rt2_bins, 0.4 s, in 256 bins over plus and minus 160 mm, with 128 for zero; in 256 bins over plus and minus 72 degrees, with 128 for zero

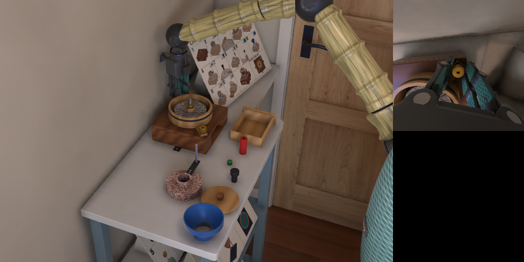R 828 -561 101, 1 -1 -100, -60 -80 0, 29. Camera 505 1055 1158, 13 -79 -60, -99 -16 0

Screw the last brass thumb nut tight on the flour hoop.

0 128 128 129 128 128 213 190
